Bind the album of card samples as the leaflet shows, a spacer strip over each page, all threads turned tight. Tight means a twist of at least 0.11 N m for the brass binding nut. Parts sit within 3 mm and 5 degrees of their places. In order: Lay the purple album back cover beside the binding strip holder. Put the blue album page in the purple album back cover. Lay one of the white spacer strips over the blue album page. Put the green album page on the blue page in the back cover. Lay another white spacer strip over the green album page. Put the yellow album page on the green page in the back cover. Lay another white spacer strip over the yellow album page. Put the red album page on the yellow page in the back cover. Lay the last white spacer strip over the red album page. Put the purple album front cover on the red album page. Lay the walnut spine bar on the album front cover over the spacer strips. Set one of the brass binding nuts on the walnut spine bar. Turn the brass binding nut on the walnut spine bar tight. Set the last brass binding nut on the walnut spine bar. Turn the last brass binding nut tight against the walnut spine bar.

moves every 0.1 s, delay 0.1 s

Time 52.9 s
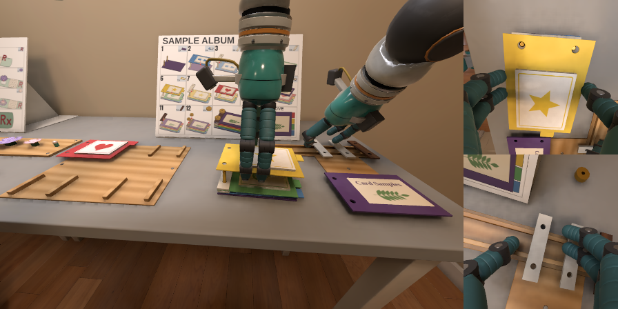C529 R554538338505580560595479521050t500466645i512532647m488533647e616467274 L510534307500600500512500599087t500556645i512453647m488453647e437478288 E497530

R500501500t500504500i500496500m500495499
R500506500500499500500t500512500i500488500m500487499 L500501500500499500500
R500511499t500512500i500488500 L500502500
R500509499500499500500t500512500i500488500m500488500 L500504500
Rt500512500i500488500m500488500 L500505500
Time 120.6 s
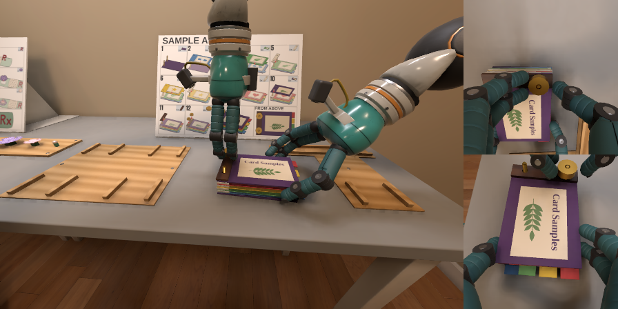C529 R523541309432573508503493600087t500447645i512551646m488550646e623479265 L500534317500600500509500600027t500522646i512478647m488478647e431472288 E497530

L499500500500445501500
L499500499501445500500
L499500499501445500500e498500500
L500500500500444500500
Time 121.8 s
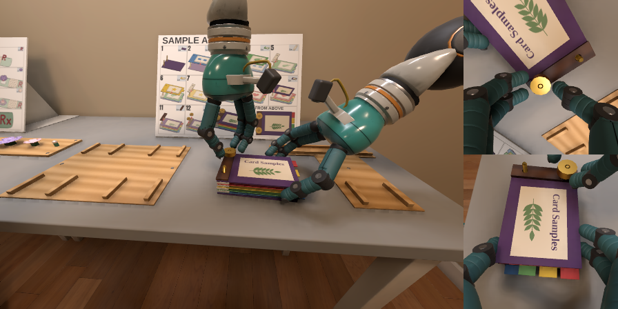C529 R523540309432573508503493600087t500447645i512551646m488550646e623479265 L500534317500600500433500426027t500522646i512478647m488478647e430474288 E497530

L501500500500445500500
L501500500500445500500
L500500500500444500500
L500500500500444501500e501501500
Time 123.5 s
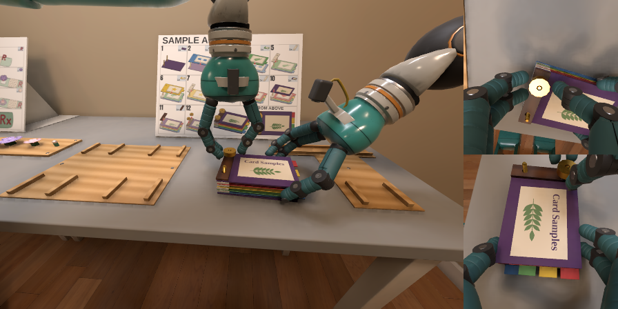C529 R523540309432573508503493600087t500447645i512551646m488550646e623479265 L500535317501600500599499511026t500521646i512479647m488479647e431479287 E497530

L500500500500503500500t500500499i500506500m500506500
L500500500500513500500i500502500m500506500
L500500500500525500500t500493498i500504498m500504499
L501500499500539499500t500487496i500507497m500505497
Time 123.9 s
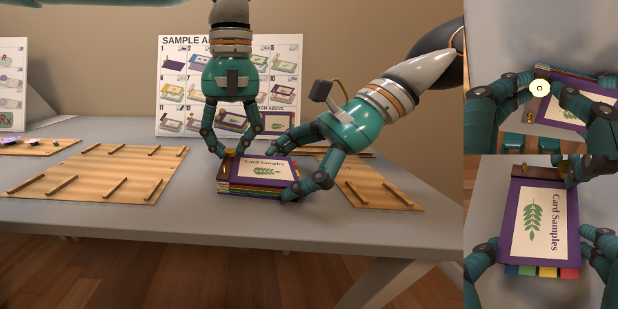C529 R522540309432573508503493600087t500447645i512551646m488550646e623479265 L500535317500600500600500497019t500520645i512484648m488485647e431478288 E497530

L500500499499550499500t500487496i500508497m500505497
L499500500499554500500i500508497m500506497e499493501
L499500500500555500500m500507497
L499499500500555500500t500491497m500506498
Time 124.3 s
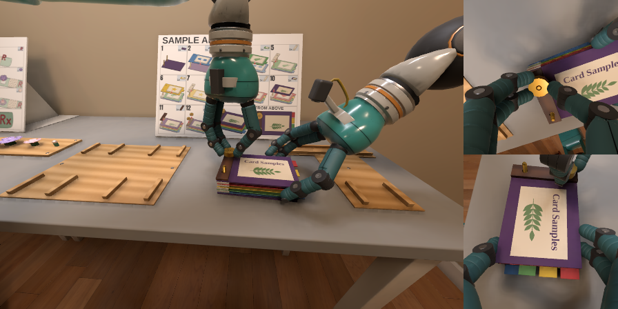C529 R522540309432573508503493600087t500447645i512551646m488550646e623479265 L500535317500600500572500430015t500516645i512485647m488485646e431476288 E497530

L499499500500555500500
L499500500500556499500
L499500501499556499500e499495500
L499499501499556500500
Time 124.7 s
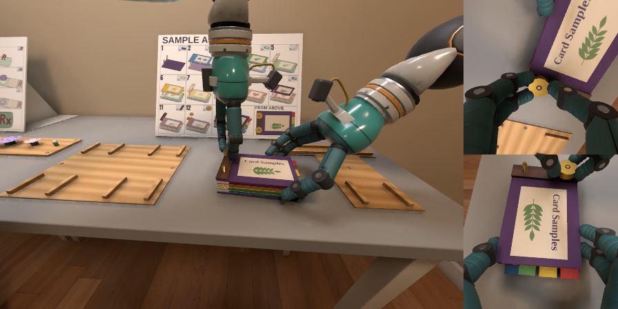C529 R523540309432573508503493600087t500447645i512551646m488550646e623479265 L500535316500600500506500400015t500516645i512485647m488485646e430476288 E497530

L500499501500555500500
L500500500500555500500
L500500500500556500500
L500500500500556500500e500495500
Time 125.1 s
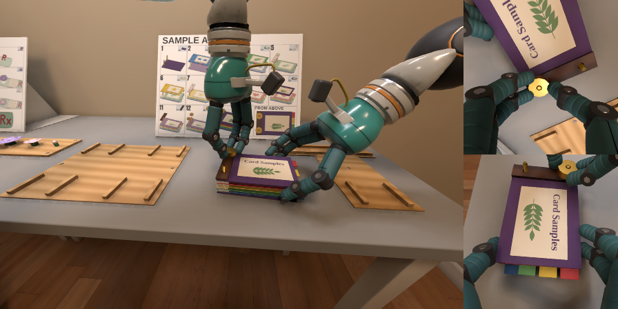C529 R522540309432573508503493600087t500447645i512551646m488550646e623479265 L500535317500600500430500428015t500516645i512485647m488485646e430475288 E497530

L500500501499556500500
L500499501499556500500
L501500500499553499500
L501499500500540499500
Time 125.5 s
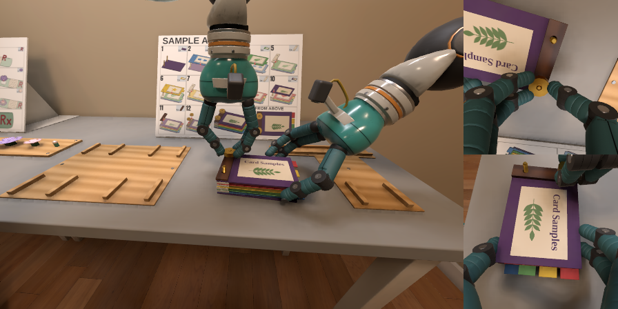C529 R523541309432573508503493600087t500447645i512551646m488550646e623479265 L499535317499600500400499505015t500516645i512485647m488485646e431473288 E497530

L501500500500526500500
L501500500500520500500
L501499500500519500500t500490496i500508497
L500499500500518500500t500488495i500509496m500507497e500496501
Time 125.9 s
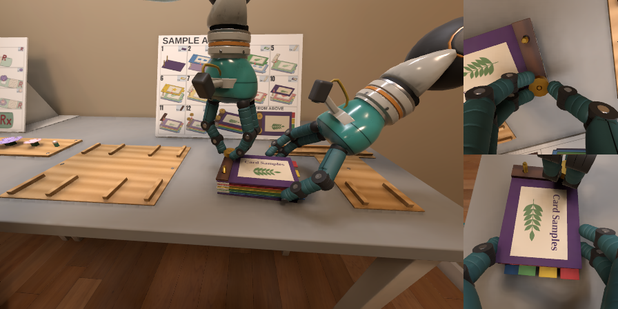C529 R523541309432573508503493600087t500447645i512551646m488550646e623479265 L500535317500600500413500550015t500516645i512485647m488485646e431474288 E497530

L501500500500518500500t500487495i500510496m500508497
L501500500500518500500i500511496
L501499500500518500500
R500500500 L500500500500500500500
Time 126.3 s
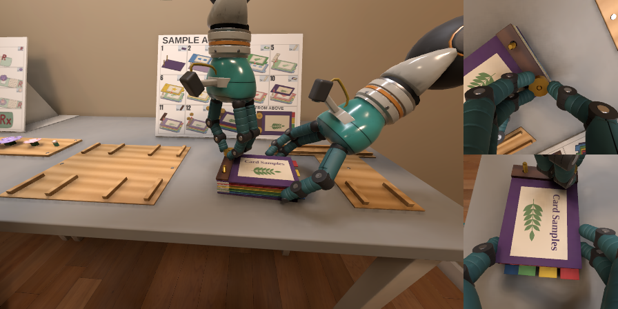C529 R523540309432573508503493600087t500447645i512551646m488550646e623479265 L500535317500600500433500574014t500516645i512485646m488486646e431472288 E497530

hold
hold
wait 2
Li500510497
L500500500500499500500t500494498i500505499m500504499
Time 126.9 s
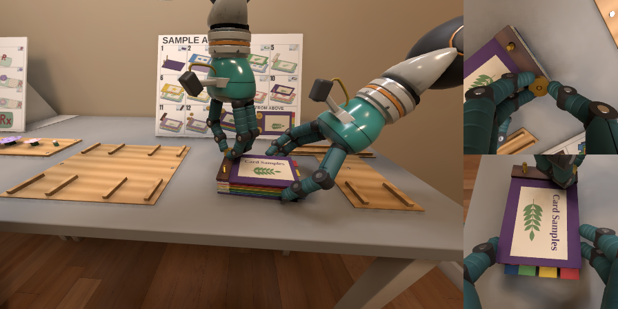C529 R523540309432573508503493600087t500447645i512551646m488550646e623479265 L500535317500600500430500572014t500516645i512485646m488485646e431473288 E497530

Lt500501500i500499500m500499500
L500500500500499500500t500502500i500499500m500498500
L500500500500498500500t500503500i500497500m500497500
L500499500500495500500t500503500i500496500m500496500
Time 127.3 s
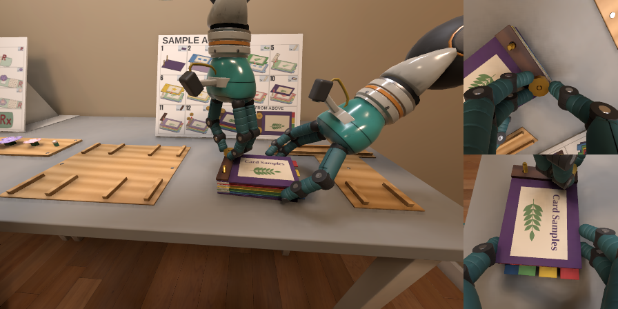C529 R523540309432573508503493600087t500447645i512551646m488550646e623479265 L500535317500600500429500570018t500518646i512484647m488483646e431473288 E497530

L500498500500492500500t500503500
L500499500500490500500i500497500
L500500500500490500500t500502500m500498500
L500501500500494500500
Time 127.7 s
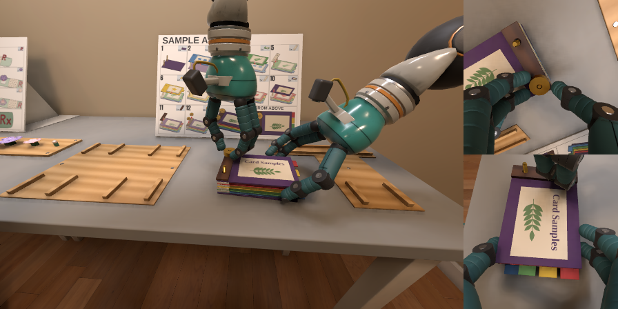C529 R523540309432573508503493600087t500447645i512551646m488550646e623479265 L500535317500600500420500560025t500522646i512480647m488480647e431473288 E497530

hold
Li500499500
hold
Lt500495500i500505500m500504500
Lm500505500
L499501499500501500500t500495500i500506500
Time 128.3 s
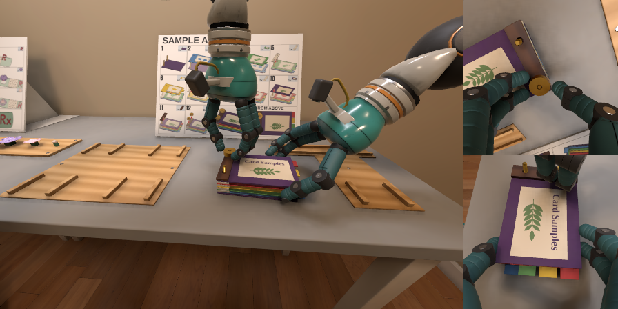C529 R523540309432573508503493600087t500447645i512551646m488550646e623479265 L500535317500600500419500558025t500522646i512479647m488480647e431473288 E497530

Lt500495500i500506500m500505500
L500501500500502500500t500500499i500501500m500505500
Lt500495498i500504498m500503499
L500500500500503500500t500488495i500509496m500508497
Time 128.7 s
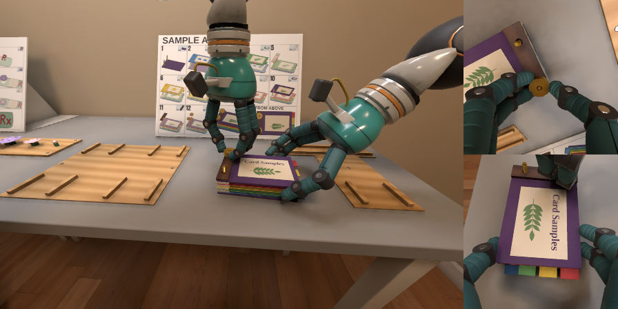C529 R523540309432573508503493600087t500447645i512551646m488550646e623479265 L500535317500600500420500560018t500519646i512484648m488484647e430473288 E497530

L500500500500507500500t500480492i500514494m500512495
L500500500500512500500t500480491i500514494m500513494
L500500500500514499500i500514494m500514494
L500500500500515499500i500514495
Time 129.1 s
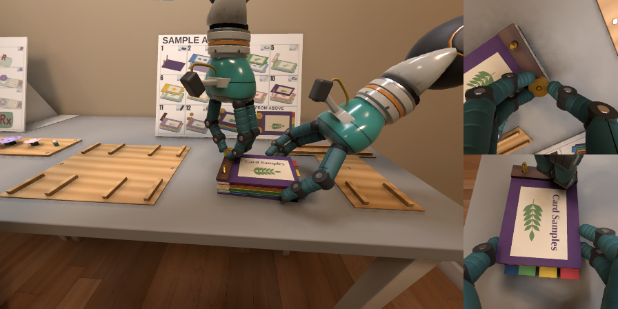C529 R523540309432573508503493600087t500447645i512551646m488550646e623479265 L499535317500600500429500570013t500516645i512486646m488485646e430473288 E497530

L500500500500515500500t500482492
L501500500500515500500
L501500500500515500500
L500500500500514500500
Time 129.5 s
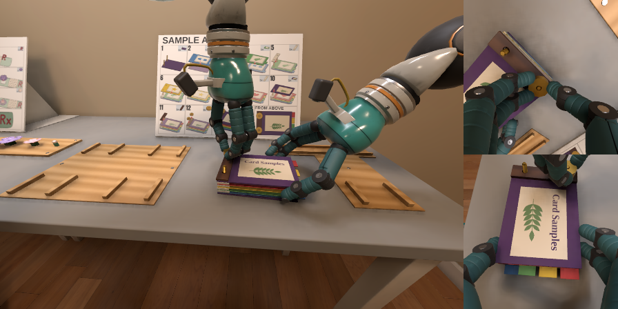C529 R523540309432573508503493600086t500447645i512551646m488550646e623479265 L500535317500600500444500583013t500515645i512485646m488486646e430473288 E497530

L500500499500511500500
L500500499500507500500
L500500500500505500500
L500500500500505500500
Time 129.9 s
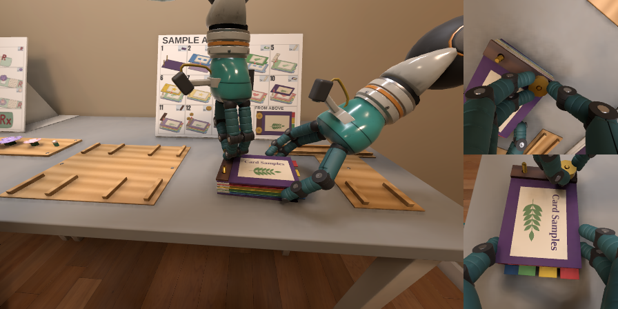C529 R523540309432573508503493600086t500447645i512551646m488550646e623479265 L500535317500600500458500591013t500516645i512485646m488486646e430473288 E497530

L500500500500505500500
L500500500500506500500e501496501
L500500500500506500500
L500500500500505500500
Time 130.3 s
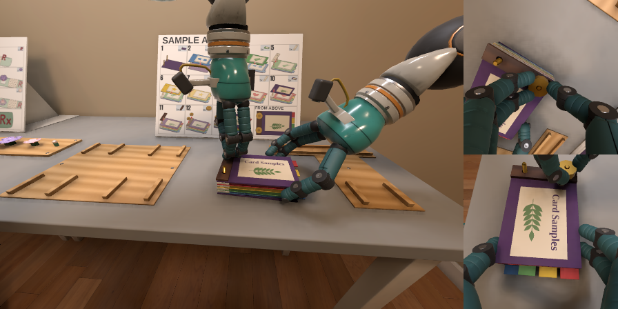C529 R523540309432573508503493600087t500447645i512551646m488550646e623479265 L500535317500600500466500594013t500515645i512485646m488486646e430472288 E497530

L500499500500505500500
L500500499500505500500
L500500499500505500500
L500500500500505500500
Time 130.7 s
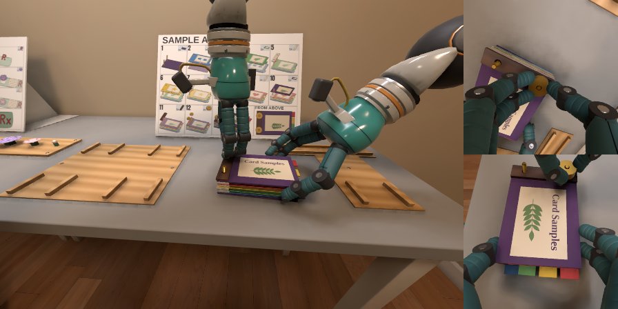C529 R523540309432573508503493600086t500447645i512551646m488550646e623479265 L500535317500600500472500596013t500516645i512485646m488486646e430472288 E497530

L500500500500504500500
L500500500500503500500
L500500500500503500500
L500500500500503500500
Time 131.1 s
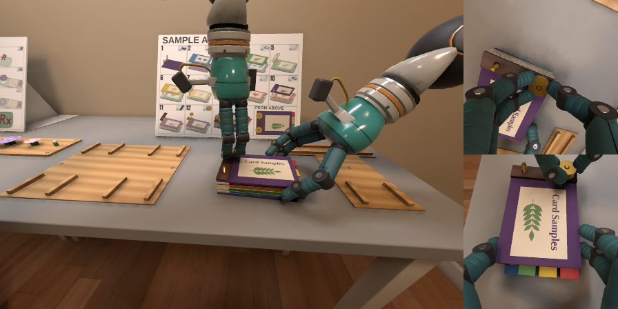C529 R523540309432573508503493600086t500447645i512551646m488550646e623479265 L500535317500600500478500598013t500515645i512485646m488486646e430472288 E497530

L500500500500503500500
L500500500500503500500
hold
hold
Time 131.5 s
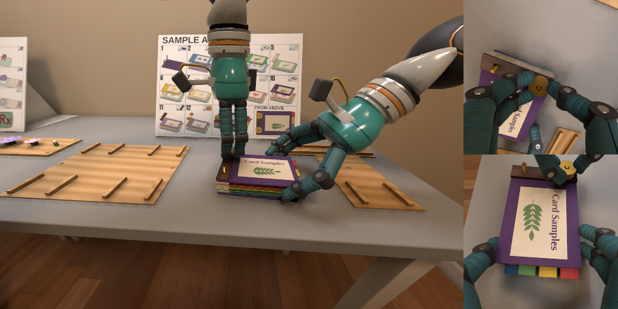C529 R523540309432573508503493600086t500447645i512551646m488550646e623479265 L500535317500600500482500598013t500515645i512485646m488486646e430472288 E497530

Lt500486494i500511496m500510496
L500500500500499500500t500495499i500504499m500503499
Lt500501500i500499500m500499500
L500499500500498500500t500502500i500498500m500498500
L500499500500491500500t500503500i500497500m500497500
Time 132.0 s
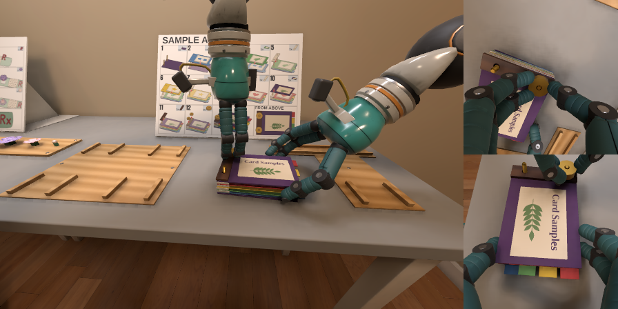C529 R523540309432573508503493600086t500447645i512551646m488550646e623479265 L500535317500600500481500598015t500517645i512484647m488485646e430472288 E497530

L500499500500482500500t500504500i500496500m500496500
L499499500500472500500
L499499499500466500500
L500500499500468500500i500498500
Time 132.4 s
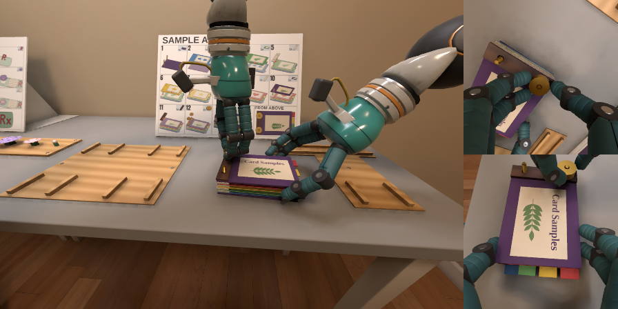C529 R523540309432573508503493600086t500447645i512551646m488550646e623479265 L499535317500600500450500587024t500521645i512480647m488481646e430473288 E497530

L500501500500475501500t500501500m500499500e501498500
L500501501500486501500m500499500
L500500500500495500500m500499500
Lm500499500
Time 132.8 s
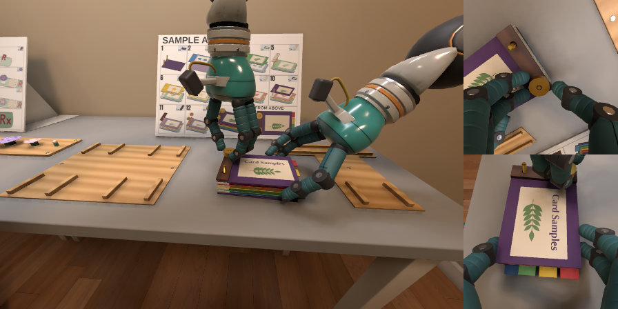C529 R523540309432573508503493600086t500447645i512551646m488550646e623479265 L499535317500600500427500568026t500522646i512479647m488480646e430472288 E497530

L500500500
Lt500496500i500505500m500504500
L500500500501501500500t500495500
Lt500495500i500506500m500504500
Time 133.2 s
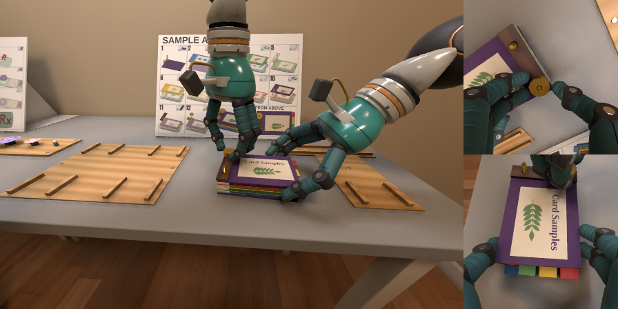C529 R523540309432573508503493600086t500447645i512551646m488550646e623479265 L499535317500600500426500568023t500521646i512480647m488480646e430472288 E497530

L500500500500501500500t500495500i500506500m500505500
L500501500500502500500t500500499i500506500m500500501
L500501500500502500500t500496499i500503499m500502499
L499501500500503500500t500488495i500508496m500508497
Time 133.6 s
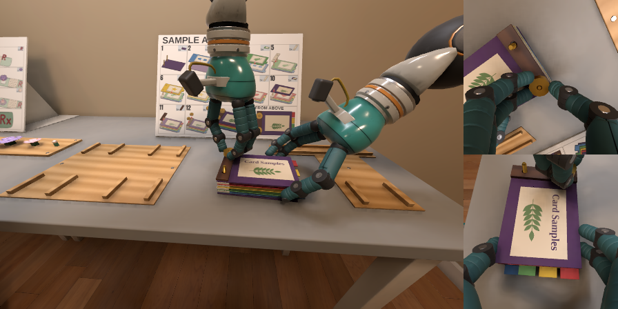C529 R523540309432573508503493600086t500447645i512551646m488550646e623479265 L499535317500600500428500569018t500518646i512485647m488483647e430472288 E497530

L500500500500507500500t500484493i500510495m500511495
L500500500500512500500t500485494
L500500500500515500500t500485494i500512496m500512496
L500500500500515500500t500483493i500513495m500513495
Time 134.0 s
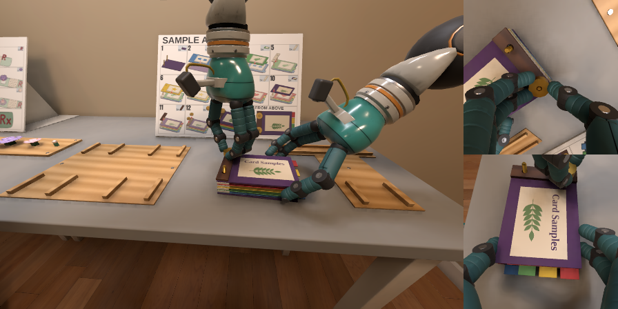C529 R523540309432573507503493600086t500447645i512551646m488550646e623479265 L499535317500600500435500576015t500516645i512485646m488484646e430473288 E497530

L500500500500511500500t500481492i500515494m500514495
L500500500500507500500t500480491m500515494
L500499500500505500500
L501499500500505500500
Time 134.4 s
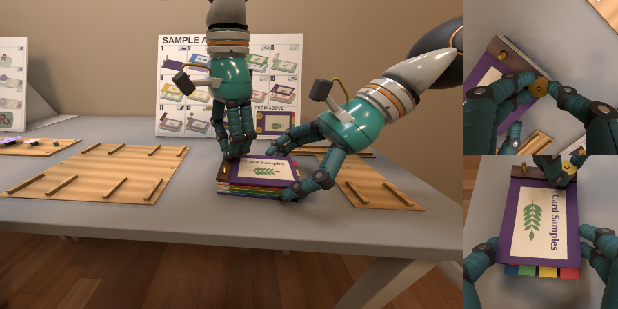C529 R523540309432573508503493600086t500447645i512551646m488550646e623479265 L499535317500600500450500586014t500516645i512486646m488484646e430473288 E497530

L501500500500505500500
L500500499500505500500
L500500499500506500500
L500500500500506500500
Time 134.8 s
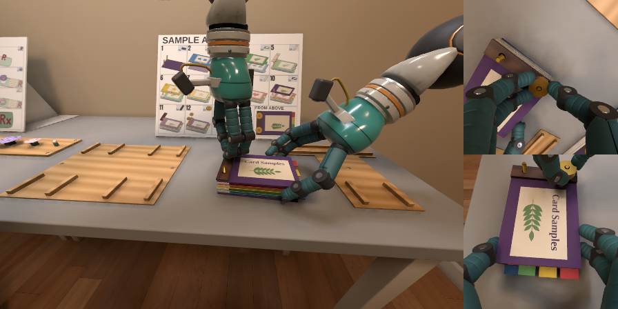C529 R523540309432573508503493600086t500447645i512551646m488549646e623479265 L499535317500600500456500590014t500516645i512486646m488484646e430473288 E497530

L500500500500505500500
L500499500500505500500
L500500500500505500500
L500500500500506500500
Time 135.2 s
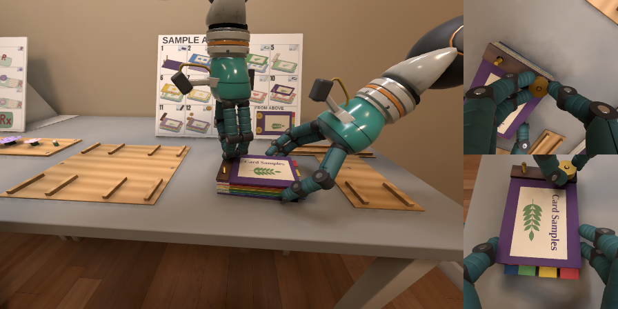C529 R523540309432573508503493600086t500447645i512551646m488549646e623479265 L499535317500600500462500593014t500516645i512486646m488484646e430473288 E497530

L501500499500510500500
L501500499500513500500
L500500500500511500500
L500499500500508500500
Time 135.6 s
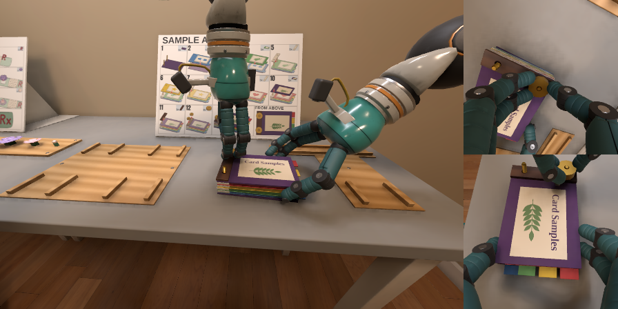C529 R523540309432573507503493600086t500447645i512551646m488549646e623479265 L499535317500600500475500597014t500516645i512486646m488484646e430473288 E497530

hold
L500500500500502500500
hold
hold
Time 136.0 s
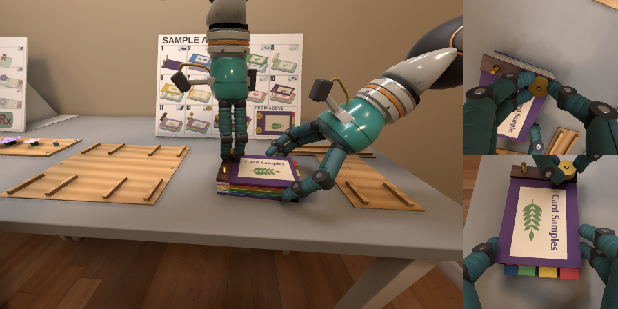C529 R523540309432573508503493600086t500447645i512551646m488549646e623479265 L499535317500600500482500598014t500516645i512486646m488484646e430473288 E497530

R500500500t500504500i500496500m500496500 L500499499t500486494i500512496m500512496
R500499500t500501500i500499500m500499500 Lt500495498i500504499m500504499
Rt500499500i500501500m500501500 L500498500t500501500i500499500m500499500
R500498500t500498500i500503500m500503500 Lt500502500i500498500m500498500
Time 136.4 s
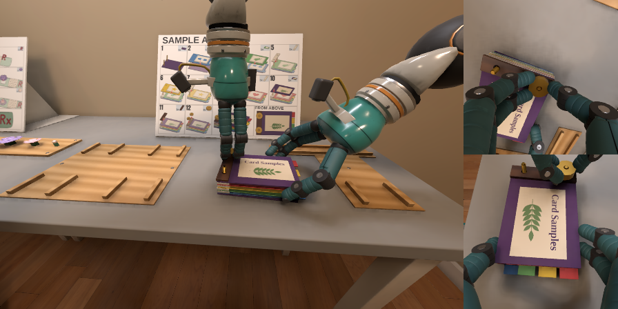C529 R523540309432573507503493600088t500445645i512551646m488550646e623479265 L500535317500600500483500598017t500517645i512485647m488483646e430473288 E497530

R500493500t500497500i500504500m500504500 Lt500503500i500497500m500497500
R500487500t500496500i500505500m500505500 L500498500t500503500i500496500m500496500
R500478500t500495500i500505500m500507500 L500493500t500510500i500489500m500490500
R501472501500501500500t500498500m500505500 L500489500m500492500
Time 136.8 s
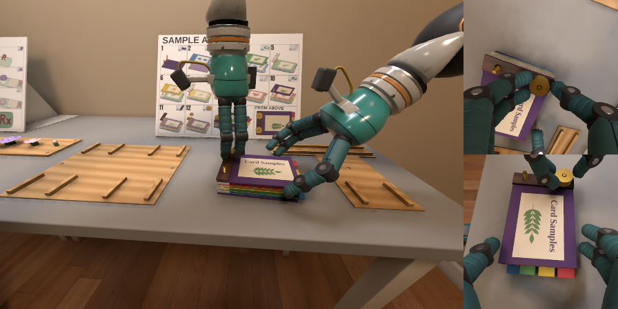C529 R523536309432573507503493600095t500442645i512555646m488554646e623477265 L499534317500600500483500599023t500521645i512481647m488479647e430472288 E497530

R506474504500505498500 L500487500
R511480508499509497500 L500488500
R518488514499512496500 L500492500
R524496518499515495500
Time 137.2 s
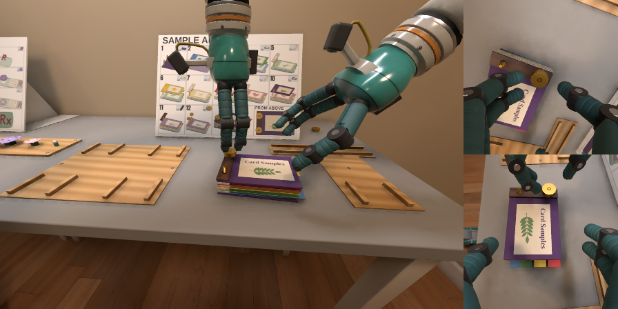C529 R526526311435575513513493599100t500441645i512558646m488558646e625470263 L500529317500600501483500599039t500529645i512473647m488473647e430470288 E497530

R527499520500516495500
R527499520500517495500
R527499520500517496500
R527499520501516496500
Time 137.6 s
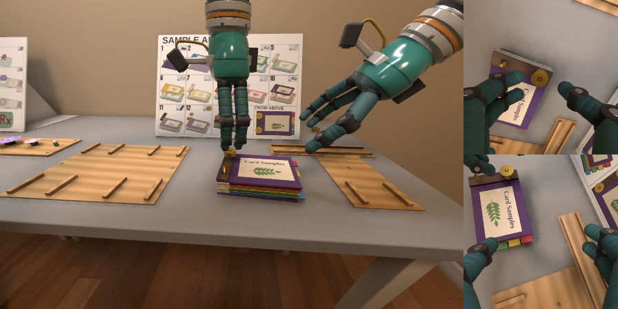C529 R538525320446580528536492593100t500441645i512558646m488558646e628466260 L499528317500600500483500599040t500529645i512472647m488472647e430469288 E497530

R527500520501515496500e503491495
R525499520501514497500 Le501496500
R520499515501510498500
R514499510501505499500
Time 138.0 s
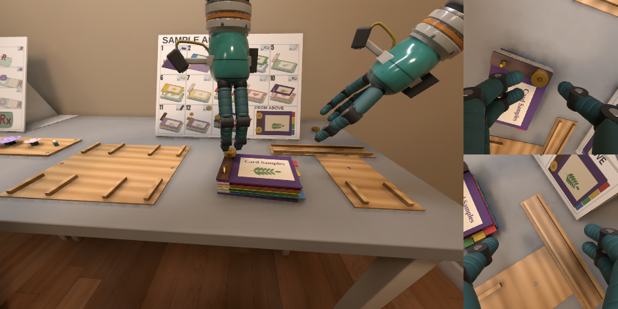C529 R550524329457581540555489583100t500441645i512558646m488558646e629462258 L500528317500600501483499599040t500529645i512472647m488472647e430469288 E497530

R506502504
hold
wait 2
R500500500
R501500502t500507500i500495500m500495500
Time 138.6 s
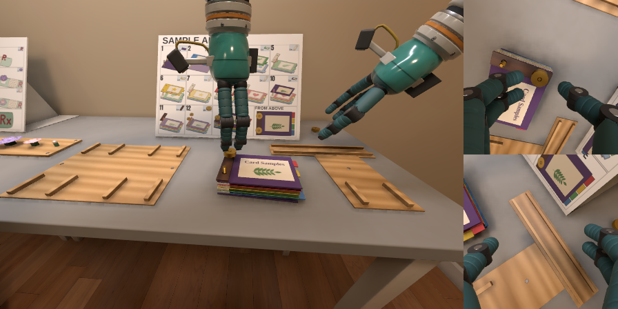C529 R552525331459581541557488581100t500441645i512558646m488558646e629462257 L500529317500600500483500599040t500529645i512472647m488472647e430468288 E497530

R505500508500502500500t500515500i500487500m500487500 L498500501500498500500
R511500516500504500500t500513500i500487500m500487500 L496500501500495500500
R517500529501508499500i500487500m500487500 L494499502500486500500
R520500540502513498500i500487500m500488500 L493499503500476500500
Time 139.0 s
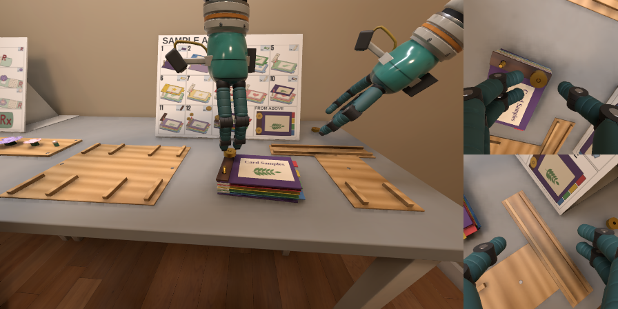C529 R556525336460581543560488579076t500454645i512546646m488546646e628463259 L498529317500600500477500597040t500529645i512472647m488472647e429468288 E497530

R518500546503516498500t500502500i500489500m500489500 L492500503500465500500
R515501547504517499500t500505500i500495500m500495500 L491500503500456500500
R513508545504517499500t500508500i500497500m500496500 L491499504500450500500e494498499
R511516542504516499500t500501500m500499500 L491499504500448500500e494497499
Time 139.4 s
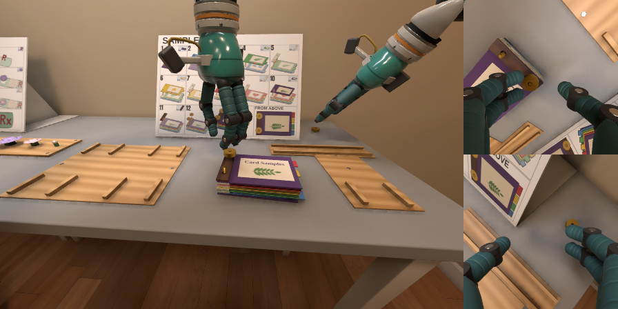C529 R563525354472580553575484564063t500456645i512536646m488536646e624466265 L495528318500600500435500576040t500529645i512472647m488472647e426469287 E497530

R509524536504514499500t500503500i500495500m500495500 L492499503500447500500e494499499
R507528528504511500500t500501500i500500501m500500501 L492499503500446500500e494500499
R504522516503507500500t500505500i500498500m500498500 L491499503500446500500e494500499
R501513506t500503500i500501500m500501500 L491499503500446500500e494500499
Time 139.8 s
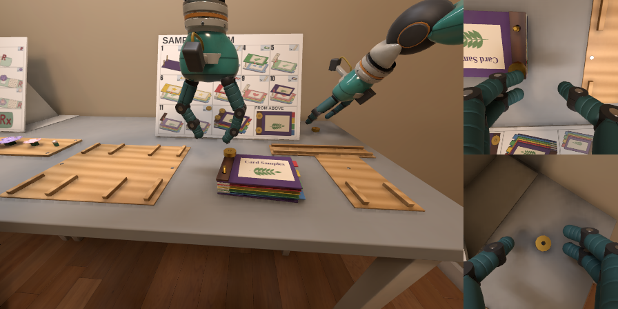C529 R567535371485577562587481546056t500461645i512534647m488534647e616475274 L491528320500600500400500495040t500529645i512472647m488472647e423468287 E497530

R500506502i500498500m500498500 L491499503500446500500e495500499
Rt500502500i500501500m500501500 L491500503500446500500e495500498
L492500503500446500500e495500498
Ri500501500m500501500 L492500503500446500500e495500499
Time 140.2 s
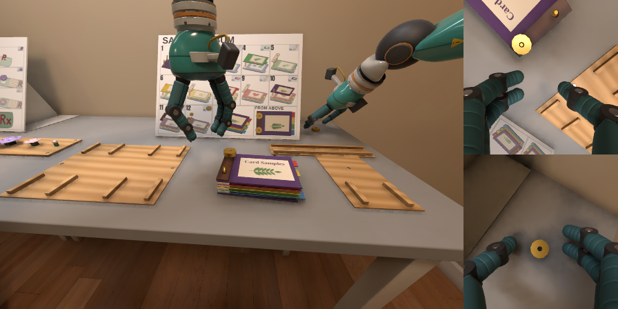C529 R568537372486577562588481544053t500463645i512533647m488533647e615476274 L488527321500600500428500431040t500529645i512472647m488472647e421468286 E497530

L491500503500447501500
L491499504500447501500
L491498504500446500500
L491499503500446500500
